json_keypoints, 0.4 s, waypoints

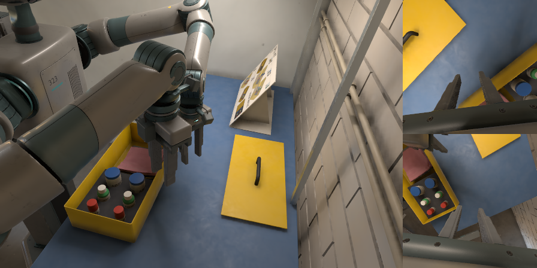R 508 -283 305, -1 0 -100, 76 -65 -1, 40. L 540 -55 150, 6 -2 -100, -63 -78 -2, 45. Base. Camera 625 -689 765, -7 77 -63, 99 14 6
{"right": {"points": [508.8, -283.0, 425.0, 485.4, -263.0, 305.2, 530.9, -302.0, 304.8]}, "left": {"points": [532.8, -52.8, 269.7, 519.3, -80.5, 149.2, 560.6, -29.7, 150.7]}, "base": [0.0, 0.0, 0.000]}

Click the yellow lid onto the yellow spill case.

{"right": {"points": [505.0, -302.2, 442.9, 479.4, -285.6, 323.1, 529.8, -318.0, 322.8]}, "left": {"points": [620.9, -16.5, 262.0, 598.0, -34.9, 141.2, 653.9, -0.9, 143.1]}, "base": [-0.1, 0.0, 0.000]}
